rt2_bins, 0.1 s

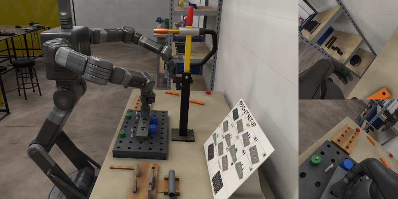R 413 -99 87, 0 0 -100, 2 100 0, 5, tips 15 38 125, 23 58 125, 6 58 125, -10 43 56, -22 42 50. L 573 471 103, 0 2 -100, -38 -92 -2, 36, tips 15 -21 124, 24 -72 126, 6 -72 125, -10 -40 66, -21 -39 60. Base. Camera 519 -1345 670, -6 92 -39, 100 7 0

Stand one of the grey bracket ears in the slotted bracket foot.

0 128 127 127 133 128 130 255 128 128 128 128 128 128 128 128 128 128 128 128 128 128 128 128 128 128 128 128 128 160 128 128 128 128 128 128 128 128 128 128 128 128 128 128 128 128 128 128
